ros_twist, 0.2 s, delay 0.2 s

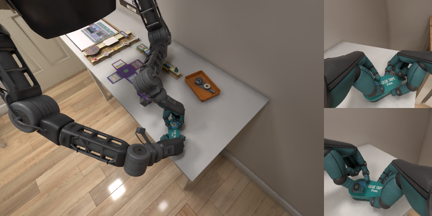R 539 23 20, -45 48 -75, 72 70 1, 25, tips 15 20 124, 15 73 125, 6 46 63, -10 43 56. L 515 46 46, 25 -27 -93, -70 -71 2, 8, tips 15 -30 124, 15 -63 125, 6 -44 74, -10 -40 66. Camera 724 -159 631, -44 33 -83, 66 75 -6

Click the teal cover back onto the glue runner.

right_twist: {linear: {x: 0.000, y: 0.000, z: -0.005}, angular: {x: 0.00, y: 0.00, z: 0.00}}
right_gripper: {position: 0.009}
right_thumb: {thumb_x: 0.000, thumb_y: 0.000, thumb_z: 0.000}
right_index: {index_x: 0.000, index_y: 0.000, index_z: 0.000}
right_middle: {middle_x: 0.000, middle_y: 0.000, middle_z: 0.000}
right_ring: {ring_x: 0.000, ring_y: 0.000, ring_z: 0.000}
left_twist: {linear: {x: 0.000, y: -0.004, z: -0.035}, angular: {x: 0.00, y: 0.00, z: 0.00}}
left_gripper: {position: 0.008}
left_thumb: {thumb_x: 0.000, thumb_y: 0.000, thumb_z: 0.000}
left_index: {index_x: 0.000, index_y: 0.000, index_z: 0.000}
left_middle: {middle_x: 0.000, middle_y: 0.000, middle_z: 0.000}
left_ring: {ring_x: 0.000, ring_y: 0.000, ring_z: 0.000}
